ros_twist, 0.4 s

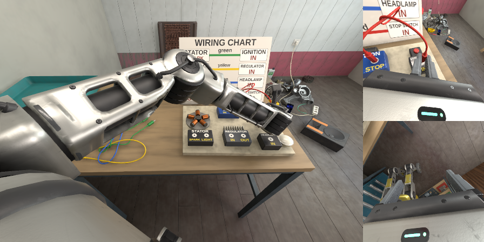R 280 -350 324, 0 0 -100, 0 -100 0, 110. L 651 -49 85, 86 0 -50, -1 -100 -1, 11. Base. Head 29 46. Camera 111 39 474, 61 33 -72, 48 -88 0

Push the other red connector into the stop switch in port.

right_twist: {linear: {x: 0.000, y: 0.000, z: 0.000}, angular: {x: 0.00, y: 0.00, z: 0.00}}
right_gripper: {position: 0.110}
left_twist: {linear: {x: 0.000, y: 0.000, z: -0.021}, angular: {x: 0.00, y: 0.00, z: 0.00}}
left_gripper: {position: 0.000}
cmd_vel: {linear: {x: 0.000, y: 0.000}, angular: {z: 0.000}}
head: {pan: 0.00, tilt: 0.00}
